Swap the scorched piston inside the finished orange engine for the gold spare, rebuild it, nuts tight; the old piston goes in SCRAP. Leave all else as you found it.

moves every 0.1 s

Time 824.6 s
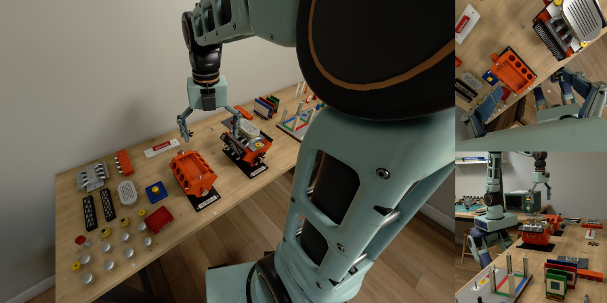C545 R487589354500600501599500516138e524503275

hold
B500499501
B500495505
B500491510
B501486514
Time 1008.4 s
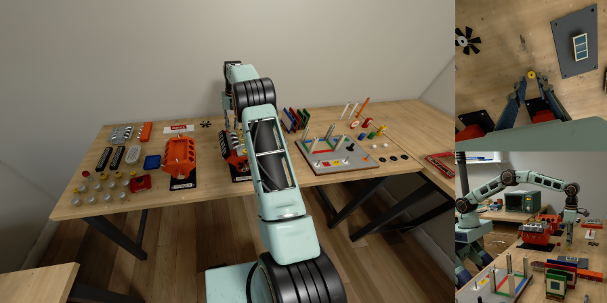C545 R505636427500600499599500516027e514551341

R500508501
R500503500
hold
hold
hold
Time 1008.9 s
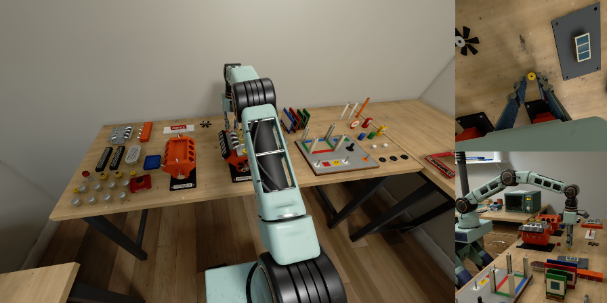C545 R505637427500600500599500516027e514551341

R501505500
R502510499
R501513499
R500511500
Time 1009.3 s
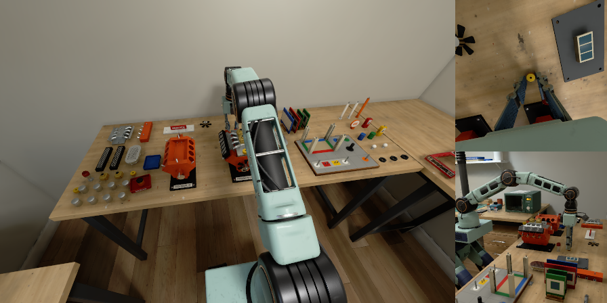C545 R505640427500600500599500516027e514552342

R500507500
hold
hold
R500500500500500500485
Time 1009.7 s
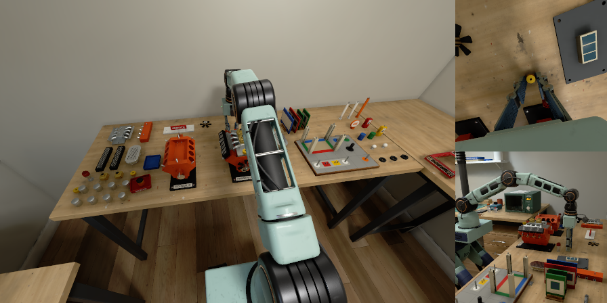C545 R505642427500600500599500516027e514552342

hold
hold
hold
hold
hold
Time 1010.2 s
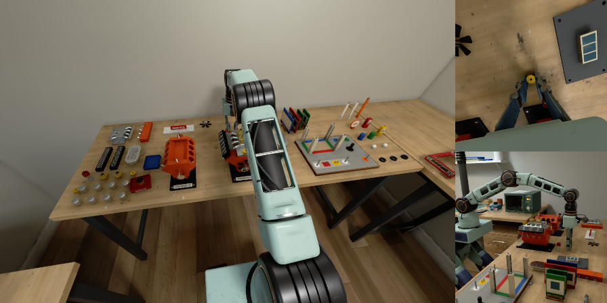C545 R505642427500600500599500516020e514553342

hold
hold
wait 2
R500496500
R500490500500499500500
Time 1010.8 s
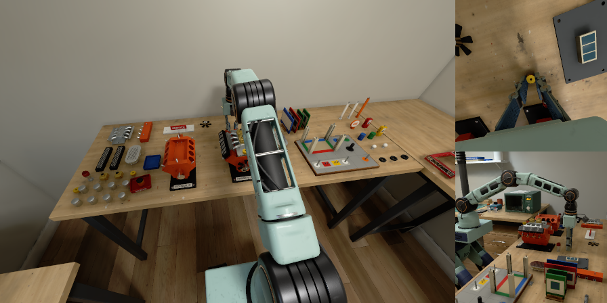C545 R505641427500600500599500516019e514552342

R500478500500492500500
R500469499500482500500
R501464497500470500500
R501466495500460501500
